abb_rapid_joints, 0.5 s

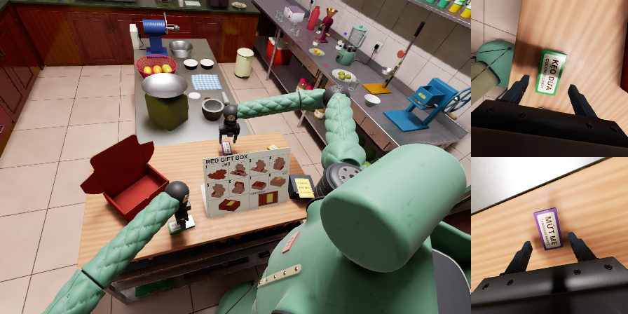R joints 89 83 -110 107 83 -69 79, 619 -607 71, 0 0 -100, -79 -61 0, 72. L joints 71 24 -93 116 69 -88 144, 565 -79 72, 0 0 -100, 77 -64 0, 78. Torso joints 750. Base. Camera 257 257 1006, 21 -63 -75, -88 -45 13
T_ROB_R: MoveAbsJ [88.7,82.6,-110.0,107.3,82.8,-69.4,78.5], vmax, fine, tool0;
T_ROB_R: g_MoveTo 72.0;
T_ROB_L: MoveAbsJ [71.1,23.6,-93.0,116.5,69.3,-88.1,144.2], vmax, fine, tool0;
T_ROB_L: g_MoveTo 77.6;
Set_torso [749.5];
Set_base [0.0,0.0,0.0];

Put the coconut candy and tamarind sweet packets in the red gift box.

T_ROB_R: MoveAbsJ [86.8,80.8,-112.6,105.3,81.9,-65.1,78.8], vmax, fine, tool0;
T_ROB_R: g_MoveTo 68.0;
T_ROB_L: MoveAbsJ [69.1,23.3,-95.2,114.4,66.5,-85.8,144.4], vmax, fine, tool0;
T_ROB_L: g_MoveTo 74.6;
Set_torso [751.2];
